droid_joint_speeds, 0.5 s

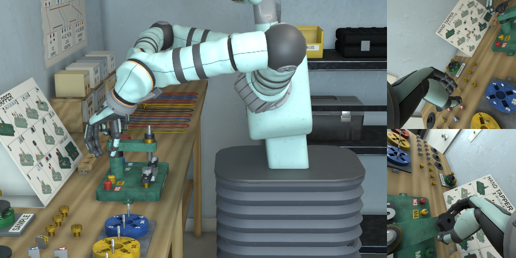R joints 101 40 -81 109 86 -72 81, 457 51 162, 0 -2 -100, 77 63 -1, 49, tips 13 8 104, 20 70 105, 6 70 105. L joints 60 124 -62 114 137 -48 -6, 403 454 218, 0 0 -100, -94 34 0, 19, tips 13 -24 105, 20 -55 105, 5 -55 105. Torso joints 254. Base. Camera 127 1760 617, 6 -96 -26, -100 -6 -1

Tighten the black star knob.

[-0.38, -0.16, 0.48, -0.70, 1.43, -0.16, -3.05, 0.38, 0.000, 0.000, 0.000, 0.000, 0.000, 0.000, 0.000, 0.000, 0.000, 0.00, 0.00, 0.00, 0.00, 0.00, 0.00, -0.01, 0.76, 0.000, 0.000, 0.000, 0.000, 0.000, 0.000, 0.000, 0.000, 0.000, 0.000, 0.000, 0.000, 0.000]
